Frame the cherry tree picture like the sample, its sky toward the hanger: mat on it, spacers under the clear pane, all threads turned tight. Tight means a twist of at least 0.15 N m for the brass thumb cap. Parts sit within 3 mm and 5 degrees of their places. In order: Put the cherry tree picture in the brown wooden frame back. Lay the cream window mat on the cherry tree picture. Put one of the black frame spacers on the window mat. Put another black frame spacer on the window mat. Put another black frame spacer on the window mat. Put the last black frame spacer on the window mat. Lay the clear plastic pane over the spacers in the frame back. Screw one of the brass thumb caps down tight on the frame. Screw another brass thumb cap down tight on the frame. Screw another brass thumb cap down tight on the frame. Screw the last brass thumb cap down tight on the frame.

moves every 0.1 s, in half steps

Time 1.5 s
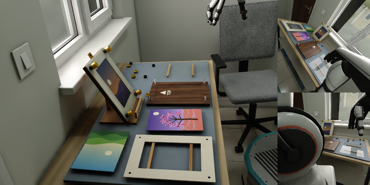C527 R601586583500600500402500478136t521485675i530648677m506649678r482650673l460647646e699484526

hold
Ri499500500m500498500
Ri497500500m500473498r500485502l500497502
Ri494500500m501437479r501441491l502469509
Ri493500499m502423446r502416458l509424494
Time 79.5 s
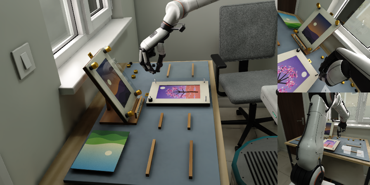C527 R506631557502600500401502484006t521552677i533575677m509583678r486561579l469559573e634541540

R504516499
R503528497
R501530497
R501524497
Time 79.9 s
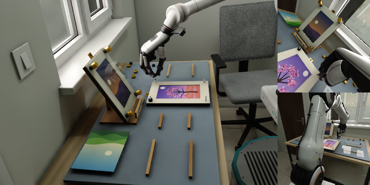C527 R506636556502600500401502484007t521552677i533576677m509583678r486561579l469559573e633542540

R502516499
R502510499
R503508501
R503510501
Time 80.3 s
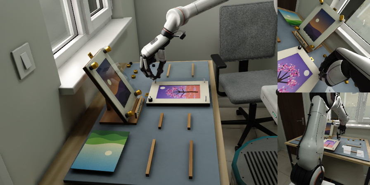C527 R506638556502600500401502484007t521552677i533577677m509583678r486561579l469559573e632542540

Rt499508497i500498499m499493497
Rt500510497m499492497
Rt500507498i500499500m500493497
hold
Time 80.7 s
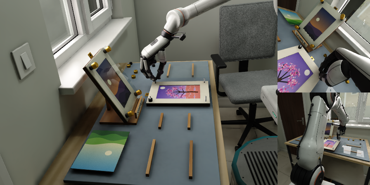C527 R506640556502600500401502484007t521552676i534576677m509583678r486561579l469559573e632542540

hold
R502508499
R502518499
R503522501
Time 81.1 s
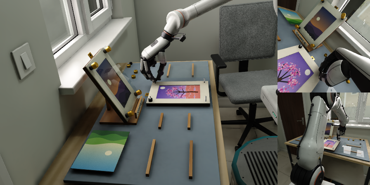C527 R506642556502600500401502484007t521551677i534577678m509583678r486561579l469559573e631542541

R501516502t499505499m499495499
Rt500502500m500499500
Rt499500500i500501500m500501500
R503500501t500499500i500502500m500502500
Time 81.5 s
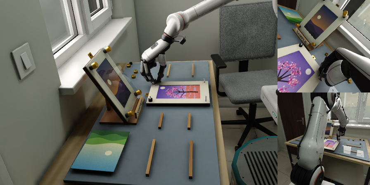C527 R506644556502600500401502484008t522550677i534577678m509583679r486561579l469559573e631543541

Rt499498500i500503500m500503500
Rt499497500i500503500m500503500
Rt499494500i500508500m500506500r500499502l500499502
Rt500491499i500510500m500506499l501498505
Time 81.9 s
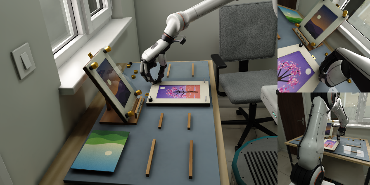C527 R506644556502600500401502484015t521548677i534581678m509587678r486561580l469559573e631543541

Rt500491499r500497508l500498504
Rt500493500m500501500r500498505l501498508
Rt500500501i500503501m500499501r500496506
Rt500503501r500498505l501499506
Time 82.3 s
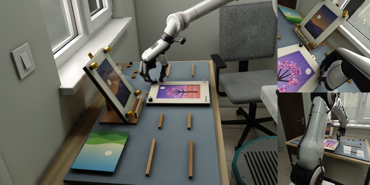C527 R506644556502600500401502484029t521539677i534588677m509591678r486557587l469556581e631543541

Rt500504500i500503501m500499500
Rt500505499i500499500m500498499r500501504
Rt501508498i500497499m500496498r500502500l501501498
R503496501t500499500i500501500m500501500r500501502l501500501
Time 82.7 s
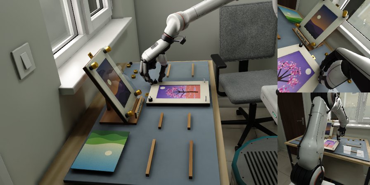C527 R506644556502600500401502484022t521545676i534588678m509588677r486557592l470556584e631543541

R503480501i500502500r500500502
R501460502t500494501i500505501m500505501
R502444510500508500500
R505444526500518500500t500498500
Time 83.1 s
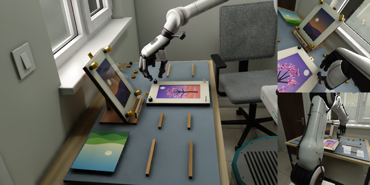C527 R506637557502600500401502486029t522541677i534592678m509592678r486557594l470555585e633542540

R506462553500536500500
R506486576500554500500
R505496585500562500500
R506498587500564500500
